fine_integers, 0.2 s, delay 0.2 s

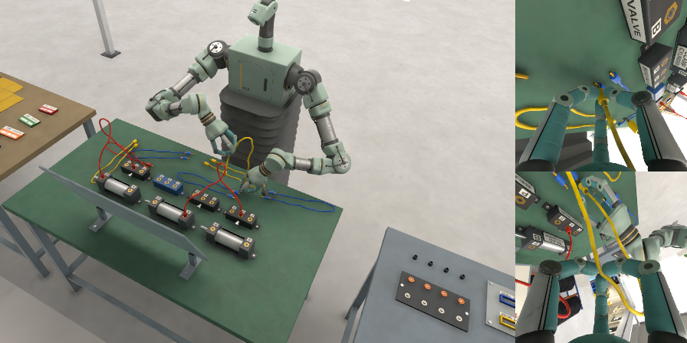R 414 67 260, 5 70 -71, -45 65 61, 7, tips 0 -12 132, 10 4 132, -10 6 132. L 393 109 41, 25 -51 -82, 94 -10 34, 9, tips 0 12 145, 10 -6 146, -12 -8 146. Base. Camera 1334 586 1234, -64 -28 -71, -45 89 6
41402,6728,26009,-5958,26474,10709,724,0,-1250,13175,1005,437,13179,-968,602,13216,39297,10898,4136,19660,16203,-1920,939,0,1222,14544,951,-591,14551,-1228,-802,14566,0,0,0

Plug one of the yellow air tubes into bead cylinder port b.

42790,3059,26791,-4180,24957,12032,0,0,-940,12988,452,259,12898,-457,298,12890,40005,11915,8717,20983,16825,-2040,2381,0,-1353,12863,-1976,1191,11922,1879,1197,11963,3,-10,0
